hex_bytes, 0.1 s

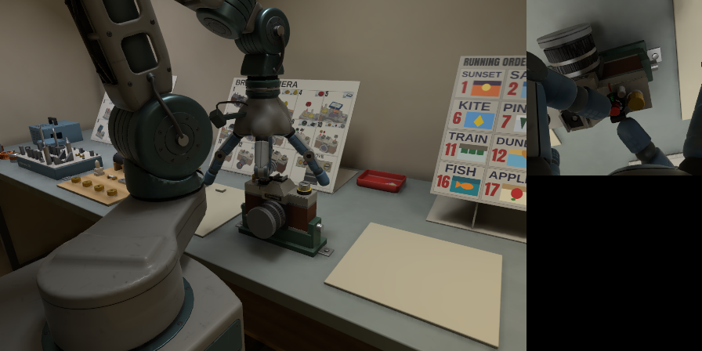R -2 236 598, 0 100 0, 8 0 100, 16, tips 0 -17 127, 109 0 149, 0 17 128, -109 0 149. Base. Camera 350, -1 35 94, 100 3 0

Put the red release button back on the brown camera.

8018027C8800800800E5D80080080081B8007E68008008007D48007E1800800800
